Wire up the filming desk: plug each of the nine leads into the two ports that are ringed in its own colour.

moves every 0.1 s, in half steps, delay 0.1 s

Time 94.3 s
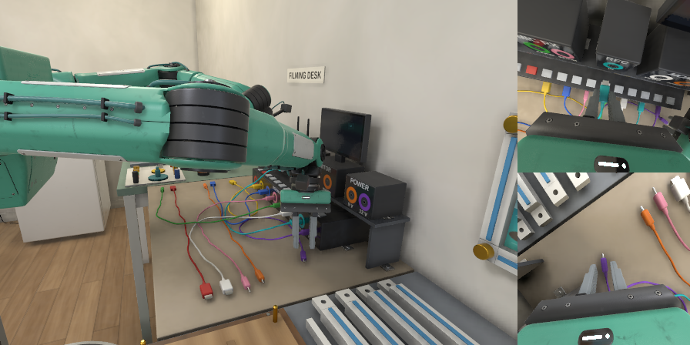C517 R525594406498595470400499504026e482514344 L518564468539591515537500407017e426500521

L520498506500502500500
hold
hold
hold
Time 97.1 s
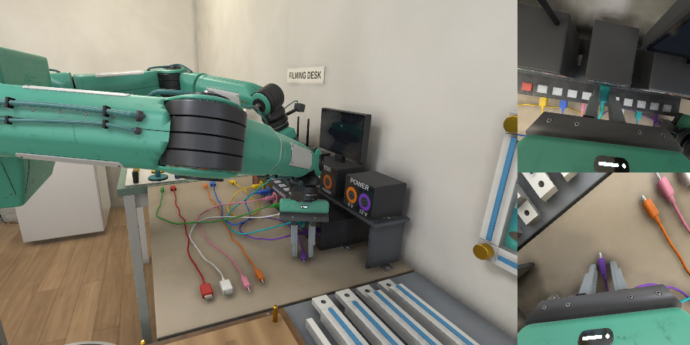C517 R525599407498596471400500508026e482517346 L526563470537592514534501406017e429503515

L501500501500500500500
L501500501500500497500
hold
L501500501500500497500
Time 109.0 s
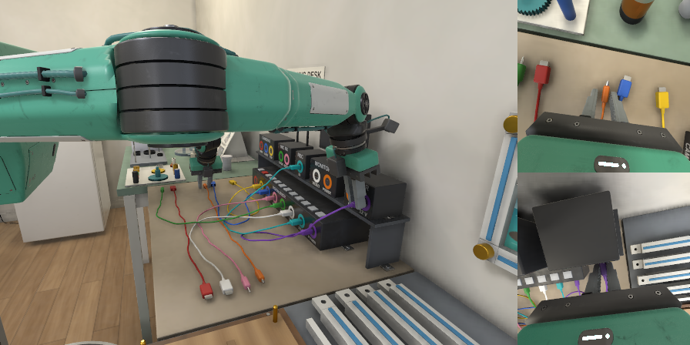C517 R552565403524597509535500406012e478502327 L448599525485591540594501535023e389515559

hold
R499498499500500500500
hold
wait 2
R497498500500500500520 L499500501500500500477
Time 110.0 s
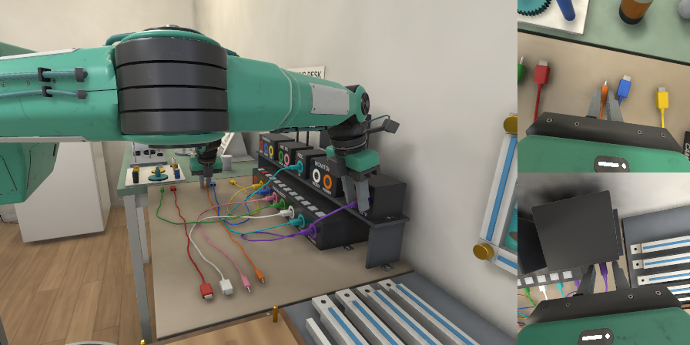C517 R552565402524597509536500407032e478502327 L448599525485591540594501535012e389515559

R487478496500506497500 L499476499500510500500
R473470490500512497500 L504454499499518499500
R453474484501522499500 L514440500499526499500
R441490480501530499500 L525434500500532500500
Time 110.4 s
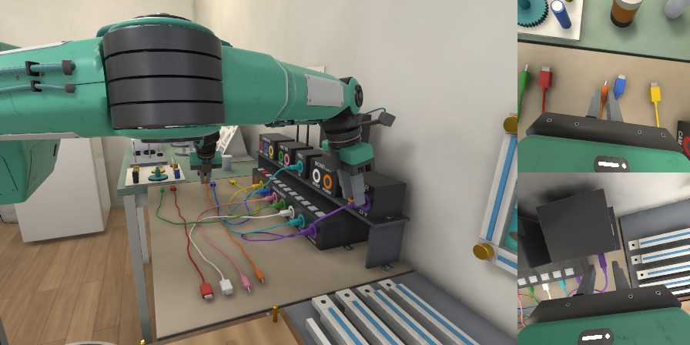C517 R548561401526596508529500404032e477500324 L449592525489591540597501525012e388512560

R435510477501534496500 L537434500501536499500
R434522478501536496500 L542438500501538499500
R432526480500536497500 L542440500500538500500
R431526478500536497500 L541440499500536500500
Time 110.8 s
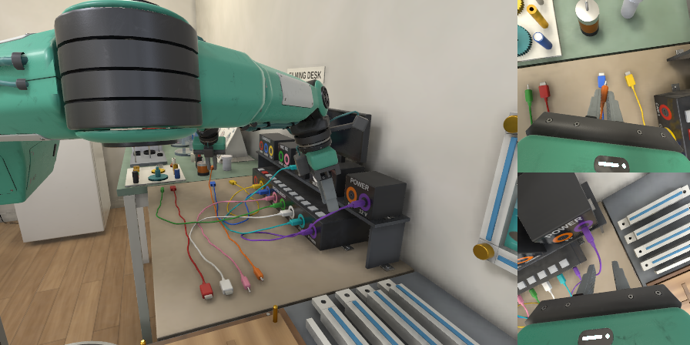C517 R535564396530595501503500400032e473499315 L457579525501591542600500498012e387505560

R431524475499536496500 L543442492500536500500
R432524477499536496500e492500483 L548448478500538500500
R431524478500536497500 L553456457500538500500
R431526478500536497500 L556464437501536499500e548480467
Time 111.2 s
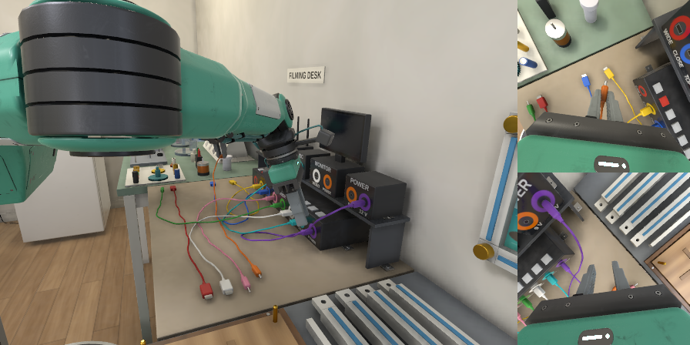C517 R520569391532594492476500403032e471500309 L468567522512591540595501470012e389499558

R432526477499536496500 L556476420501532499500e557482458
R432526477497536497500 L553486409499528499500
R432526477497536497500 L550492403499526499500
R431524478497536497500 L549494404500526500500
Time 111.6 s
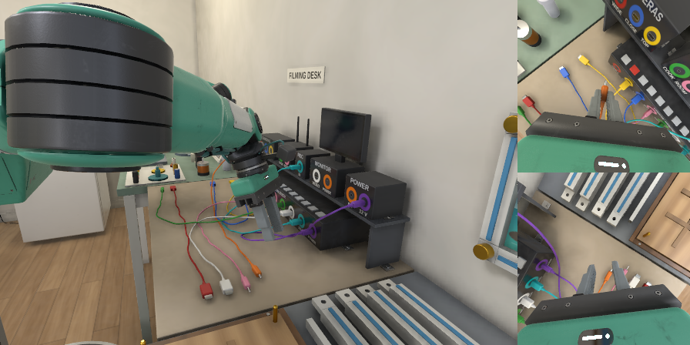C517 R505575386532593482451500413032e470502307 L480563504521591536586500449012e401495550

R431524478497536497500 L549496404500526500500
R431524478497536497500 L549496404499524499500
R431526478497536497500 L549494404499524499500
R431524478497536497500e504512507 L549494404500524500500
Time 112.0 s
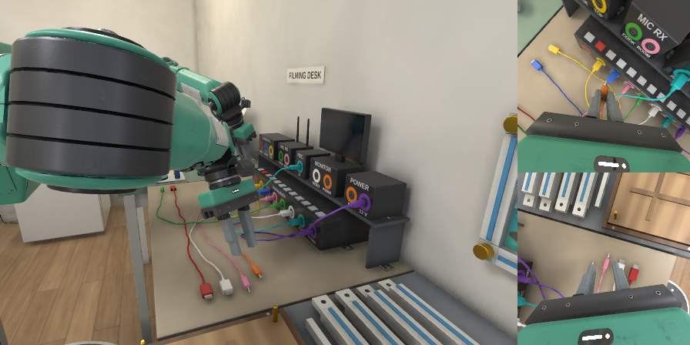C517 R491581381528592472429500429032e470506306 L491562482528591532575501433012e414496537

R431524478496536499500 L549494404500524500500
R435526480496536499500 L549494404500526497500
R448532484496534499500 L548494406500526497500
R462536490497528500500 L548496406499524499500
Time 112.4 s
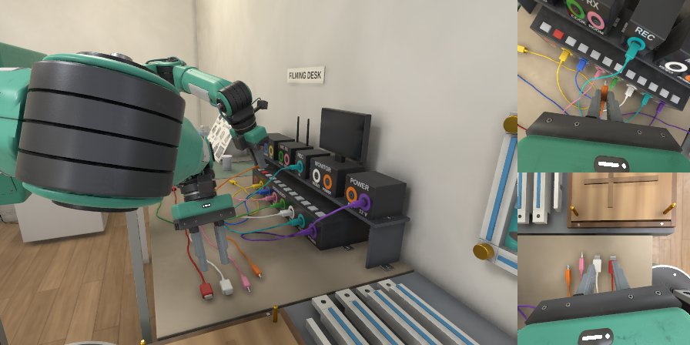C517 R477587376521590463413500451032e470509307 L503561461533591526561501420012e425496521

R480536497500520500500 L552496407499524499500
R493528499500514500500 L557498410499524499500
R497512500 L566502419500522500500
L574504433499520499500
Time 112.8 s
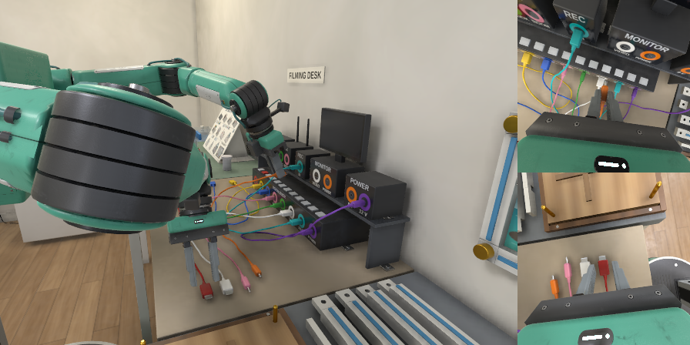C517 R473594375516590460407500463032e471514309 L515561441537591520545501411012e433498503

L580506453500516497500
R497498503 L575508474500512497500
L559506495
L538502510
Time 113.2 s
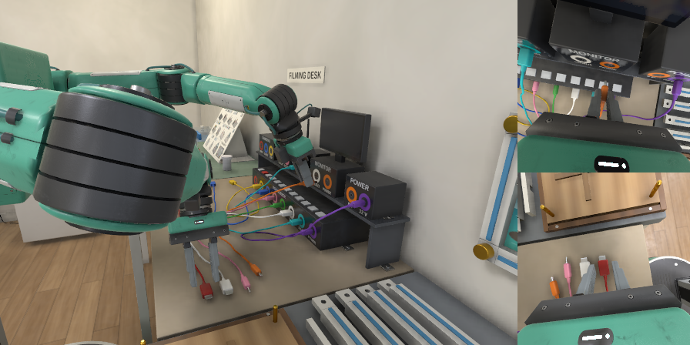C517 R473594375516590460407500463032e471515309 L532563431539591515535501406012e438504484

L515498510
hold
hold
L497498503
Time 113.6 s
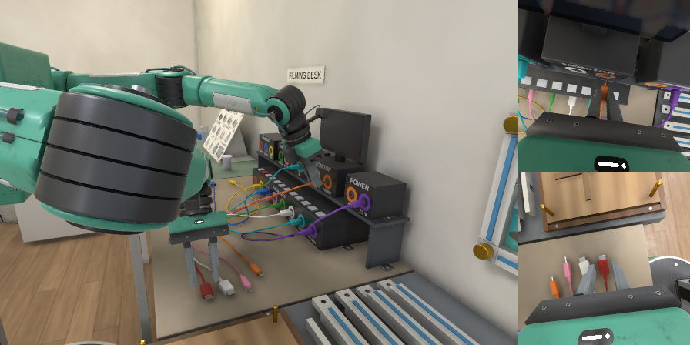C517 R473594375516590460407500463032e471515310 L536564432540591515535500406012e438505479

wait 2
L497498503
R497498503
L497496503
hold
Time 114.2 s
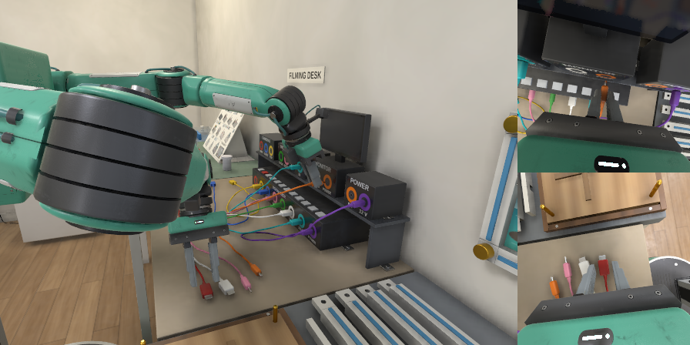C517 R473594375516590460407500463032e471515310 L536564432540591515535500407012e438505479

hold
hold
R496502501500502500500 L497498503500502500500
R496506501503502500500 L500500506500504500500
R496508501 L503500506
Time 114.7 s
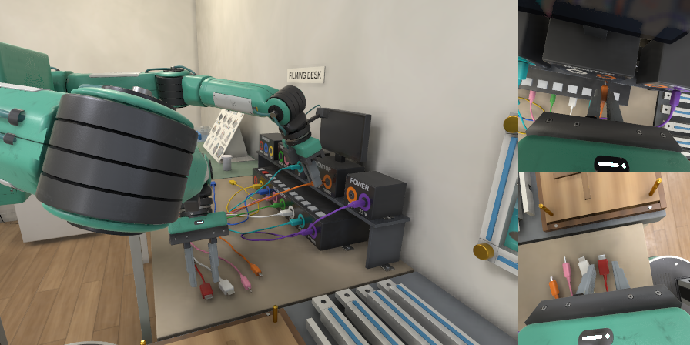C517 R473595375515590460407500464032e471515310 L536564433540591515535500406012e438505479

R496508501500502500500 L506498506
R497508500 L506498506
R499510501 L506498506
R499510501 L508498506
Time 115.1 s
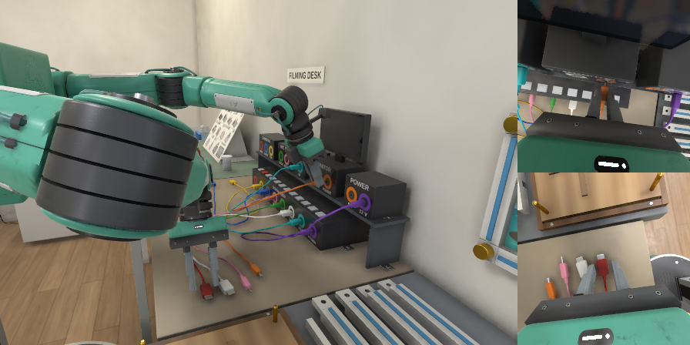C517 R473597375515591460406500465032e471516310 L538564434540591515534500406012e438506479

R499508501 L510500507
R499508501 L513500507
R499506501 L515500510
R500504500 L518500510
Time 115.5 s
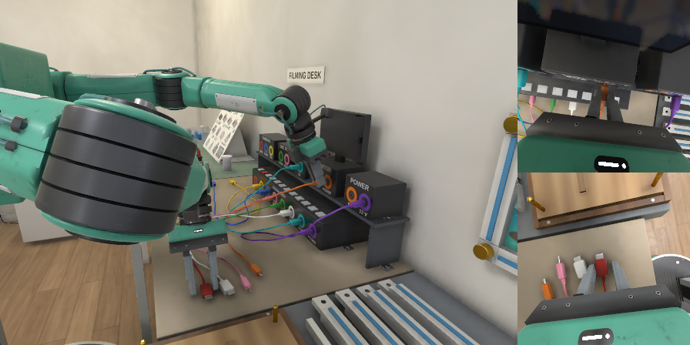C517 R473599375515591460406500465032e471517310 L539564434538591515534501406012e438507476

L520500512
L518500510
L524500513
L528500514
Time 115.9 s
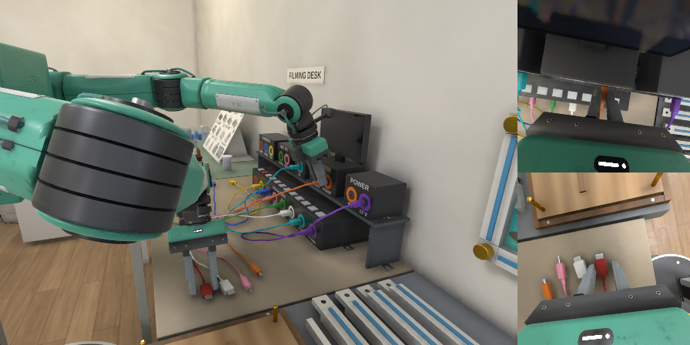C517 R473599375515591460406500465031e471517310 L540564434538591515534501406012e438508473

R501500501 L503502503500500497500
L501502504500500494500
hold
R500500500 L503500503
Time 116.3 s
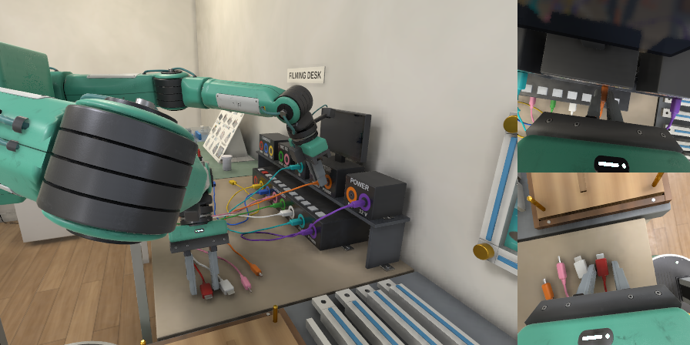C517 R473599376514591460406500465032e472517310 L540564434538591515534501406012e438507474

hold
hold
L501500504499502496500
L500500503
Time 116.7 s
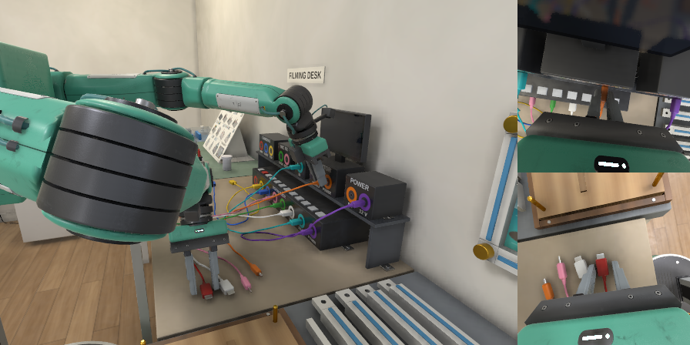C517 R473599376515591460406500465032e472517310 L540564434539591515534501406012e439507475

L500500503500500497500
hold
hold
L497498500
hold
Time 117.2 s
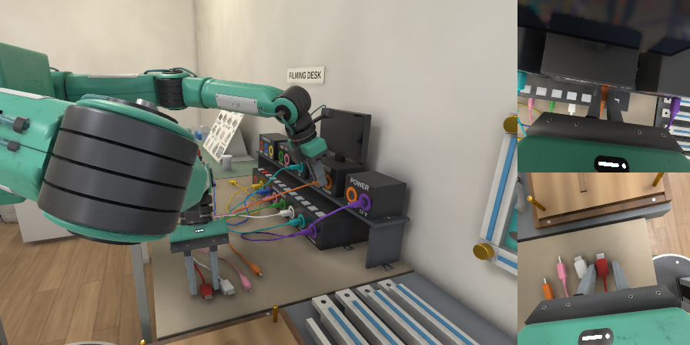C517 R473599376514591460406500465032e471517310 L540564434540591514534500406012e438507476

hold
hold
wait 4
R500500500499500499468 L496498501500500500519
hold
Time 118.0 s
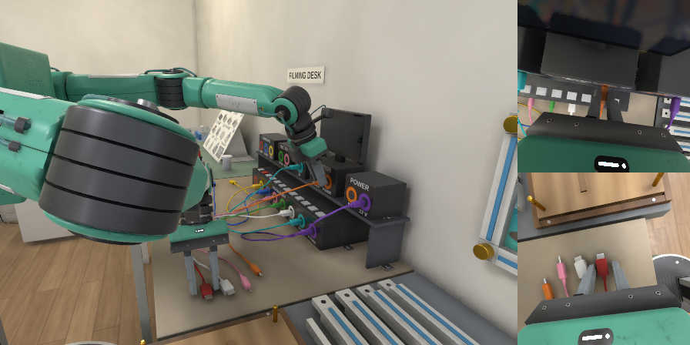C517 R473599376514591460406500465031e471517310 L540564434540590515534500406012e438507477

R500500500501500499500
hold
L496494501
L489478500500496500500
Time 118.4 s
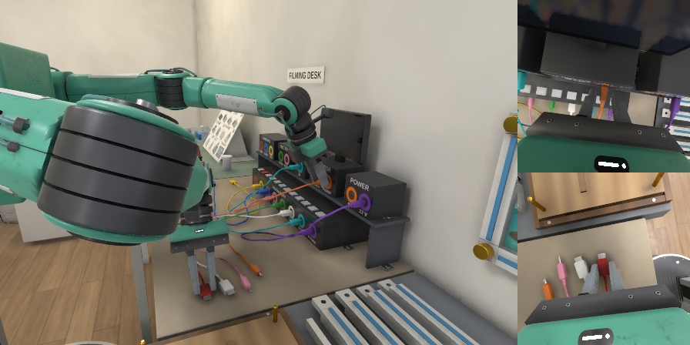C517 R473599375515591460406500465020e471517310 L540564434540590515534500406031e438507477

L479464507500488500500
L460460528499480499500
R499496501500498500500 L443466553499474499500
R497480503500492500500 L436478574500470500500
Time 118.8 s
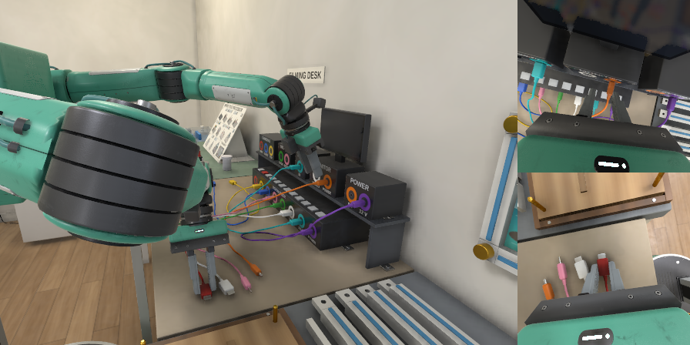C517 R473599375515591460406500465020e471517310 L534557438539590519544500410031e438502482

R497456508500486500500 L433486583499470501500
R498434524499480499500 L431490584499470501500
R501420544499478499500 L430492586501470501500
R502416562500478500500 L431492587501470501500
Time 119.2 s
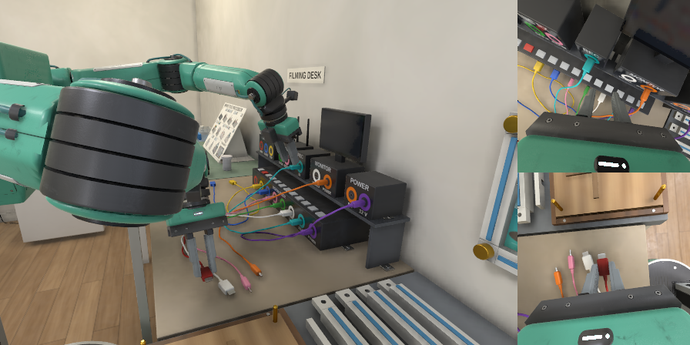C517 R473589379520591462411500454020e472513310 L520554455534590527563499422031e433496502

R504420572500478500500 L433492588499470501500
R502430582500476500500e526462572 L431492587499470501500
R502442591500472500500e526456581 L431492587499470501500
R503456598500470500500e522444596 L431492587501470501500
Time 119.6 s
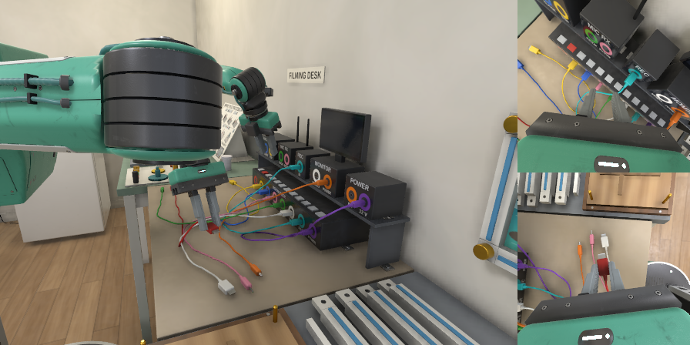C517 R474573395526591467421500439020e477505322 L506553474527590533578499438031e425493520

R505470605500470500500e519454599 L434492587501470501500
R506484606500468500500e515480595 L435496588499468501500
R505492608501468499500 L440494590499468501500
R506496606501468499500 L440494590501468501500
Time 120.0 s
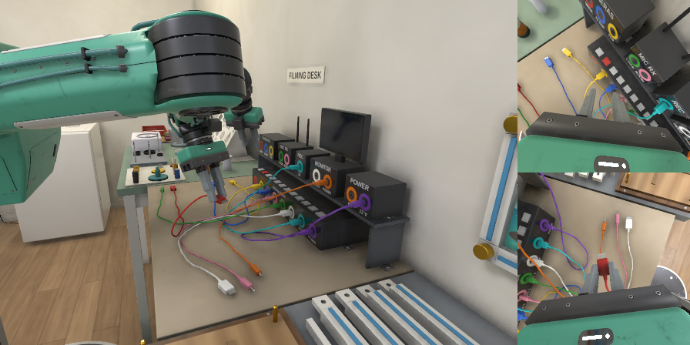C517 R476567418533591473438499422020e481496343 L492552493519591538591499458031e415491534

R506498606501466499500 L441494589501468501500
R506498606500466500500 L443496590500468500500
R503498606500468500500 L447498591500468500500
R505498608501468499500 L448498593500466500500
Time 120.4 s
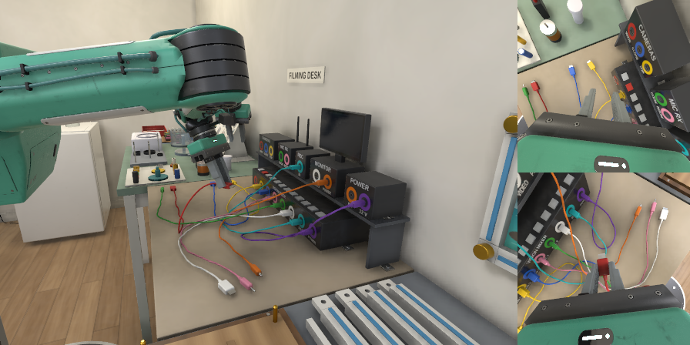C517 R477567442538591482459499409020e482496362 L480551513509591542598499480031e403491547

R506498606501468499500 L450498591501466501500
R506498603503468500500 L451498593501466501500
R506498603503466500500 L452500591500466500500
R507500605501466499500e482520568 L452500591500466500500
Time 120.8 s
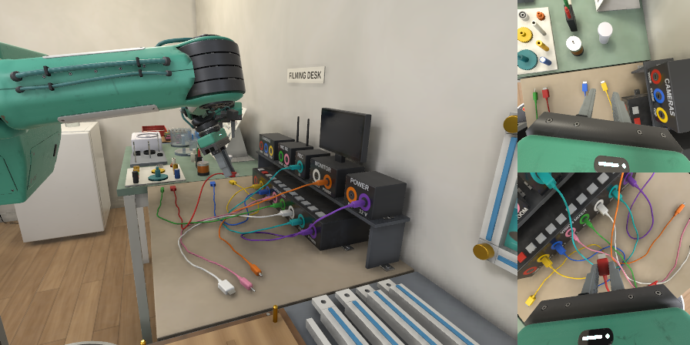C517 R479567465541591492482500402020e479497380 L469551534498591542600500506031e391492556

R507502605501468499500e479528571 L451498593500466500500
R507510602501468499500 L452498594501466501500
R507518599501468499500 L454498590501466501500
R508532596501470499500 L455498586500466500500e463504517
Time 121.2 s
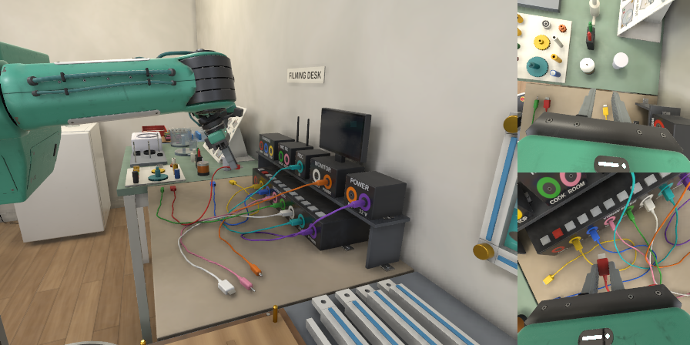C517 R480569489542591502507499400020e474501395 L459551556486591540595500532031e379494563

R506542592501472499500 L460498579500470500500e470502512
R505556585501472499500 L468498559501478501500
R509564575503476500500 L478496538503486500500
R519564560503482500500 L490496518
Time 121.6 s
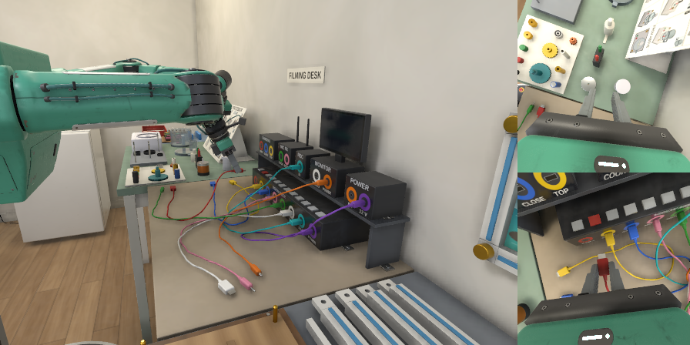C517 R481581512540591512529500404020e464511413 L451552572478590537586500551031e370495566

R526556544500488500500 L497496503500498500500
R529540524500494500500
R527526510501498499500
R517512500
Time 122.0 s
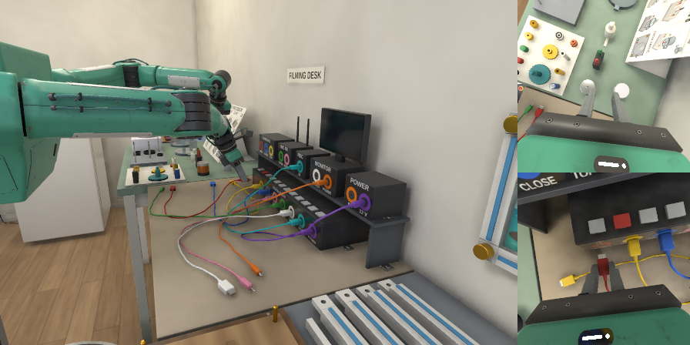C517 R487590519539591514535500406020e459518419 L451551573478591536586500552031e370495566

hold
hold
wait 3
L499496493
R499498493 L500496492
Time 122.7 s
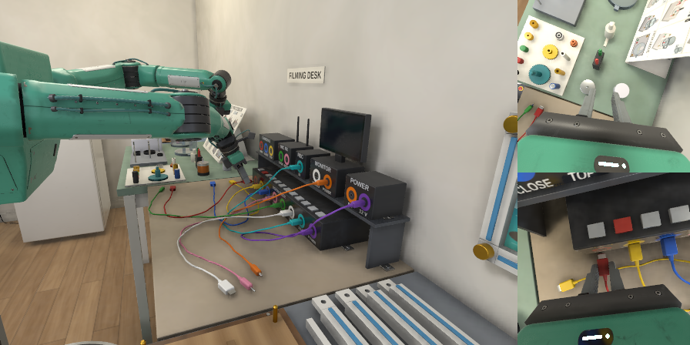C517 R488592519540590515535500406020e459519420 L451551573478591536586500552031e370495566

hold
L499498496
hold
hold
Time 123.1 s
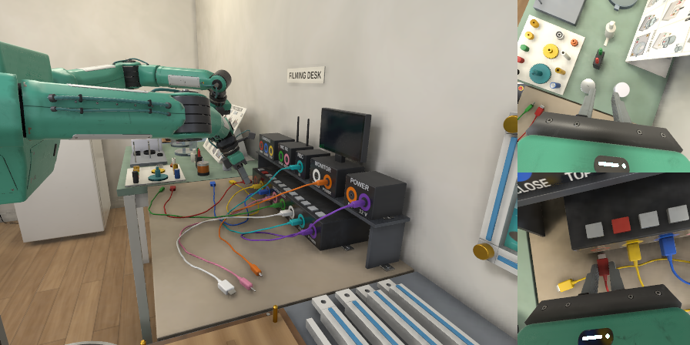C517 R488592518540590515535500406020e459519419 L451551572478590536586500552031e370495566

R500496497
R503498500500498500500
R506498500
R507498501
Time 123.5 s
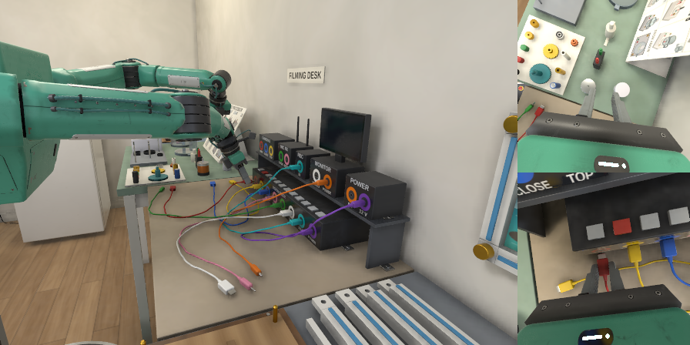C517 R489592519540591515536500407020e459519420 L451551572478590536586500552031e370495566

R507498501
R508498500
R511496500
R513496502
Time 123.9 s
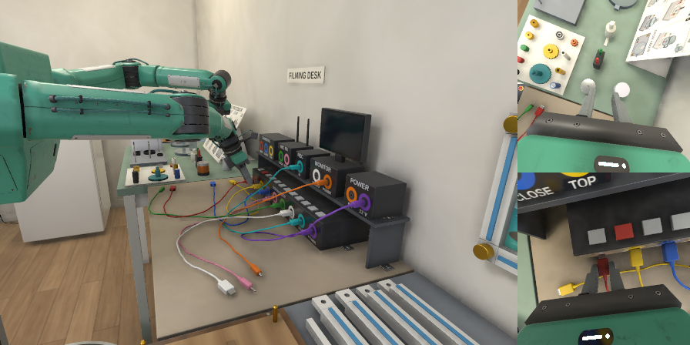C517 R490592520539591515536500407020e458520421 L451551572478591536586500552031e370495566

R517498503
R517498503
R520498506
R523498506
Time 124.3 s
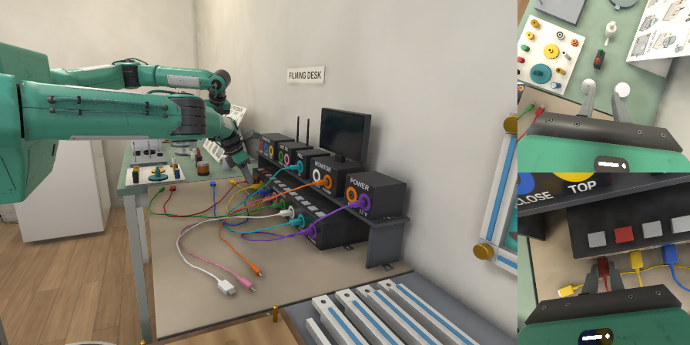C517 R491592520538591514535499406020e457521422 L451551572478591536586500552031e370495566

R525498506
R524498507
R530498507
R501500499501500499500
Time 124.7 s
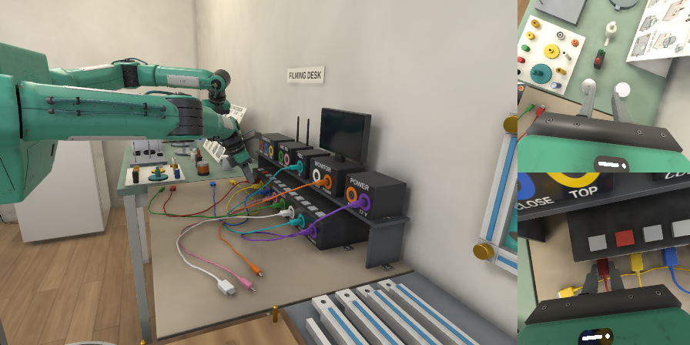C517 R492592520538592513536499407020e455521423 L450551571478590536586500552031e371495566

R501500499503500497500
hold
hold
hold
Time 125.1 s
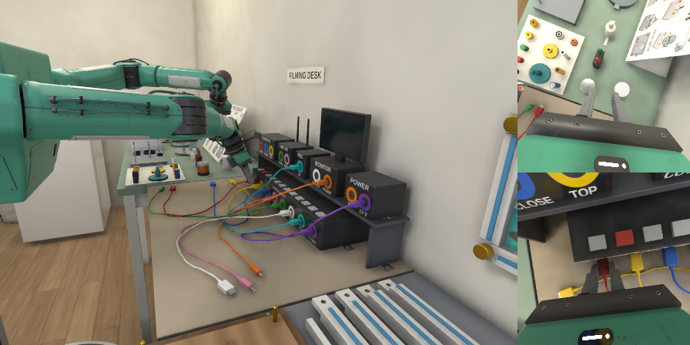C517 R492592520538591514535499406020e456520422 L451551572478590536586500552031e371495566

hold
R503498500503500497500
R501498499
hold
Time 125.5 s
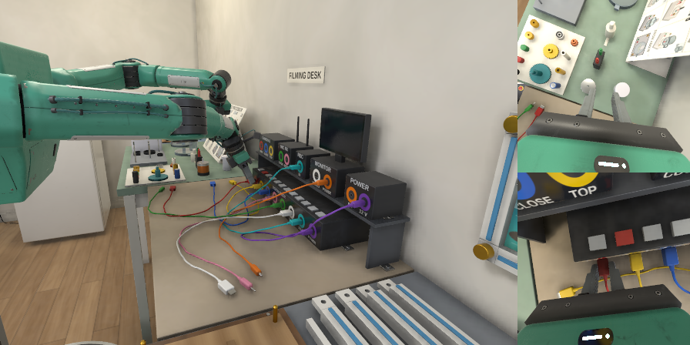C517 R492592520539591514535499406020e457521422 L451551572478591536586500552031e371495566

hold
R497498497500500500500
hold
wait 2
R497498497500500500510
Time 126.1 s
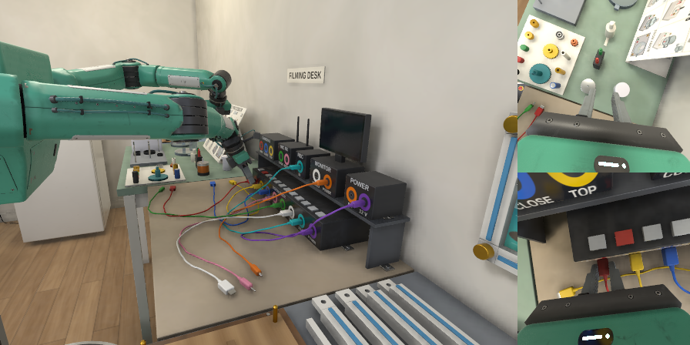C517 R492592520539591514535499406020e457520422 L451551572478591536586500552031e370495566

R499498496500500500507
hold
R500496497
R496490496
